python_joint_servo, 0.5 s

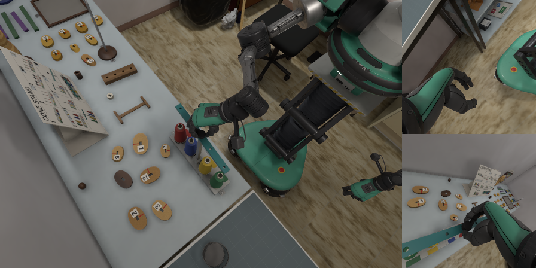R joints 68 17 -52 75 19 -108 79, 615 -155 1058, 0 1 -100, 66 -75 0, 18, tips 14 30 124, 24 64 126, 6 62 125, -10 41 58, -22 41 53. L joints -36 93 -41 119 164 23 -87, 118 364 716, -33 8 -94, -91 24 33, 30, tips 15 -24 124, 24 -69 125, 7 -69 126, -10 -40 66, -22 -39 59. Torso joints 329. Base. Camera 835 40 1698, -31 -28 -91, -78 62 7
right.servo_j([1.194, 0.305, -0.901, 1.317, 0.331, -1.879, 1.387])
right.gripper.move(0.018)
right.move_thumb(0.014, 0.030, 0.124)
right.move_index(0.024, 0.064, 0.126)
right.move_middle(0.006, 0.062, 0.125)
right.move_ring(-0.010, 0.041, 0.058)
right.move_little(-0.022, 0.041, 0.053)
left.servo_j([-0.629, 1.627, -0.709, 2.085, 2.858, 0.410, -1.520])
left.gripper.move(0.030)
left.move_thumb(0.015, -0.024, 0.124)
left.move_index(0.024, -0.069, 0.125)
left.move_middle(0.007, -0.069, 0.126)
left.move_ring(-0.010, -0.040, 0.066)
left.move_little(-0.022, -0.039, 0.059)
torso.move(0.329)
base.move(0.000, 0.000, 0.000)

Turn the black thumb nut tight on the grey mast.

right.servo_j([1.206, 0.279, -0.906, 1.284, 0.315, -1.913, 1.417])
right.gripper.move(0.004)
right.move_thumb(0.016, 0.035, 0.123)
right.move_index(0.023, 0.059, 0.124)
right.move_middle(0.006, 0.061, 0.124)
right.move_ring(-0.010, 0.043, 0.056)
right.move_little(-0.022, 0.042, 0.051)
left.servo_j([-0.628, 1.627, -0.710, 2.083, 2.857, 0.408, -1.519])
left.gripper.move(0.031)
left.move_middle(0.007, -0.069, 0.125)
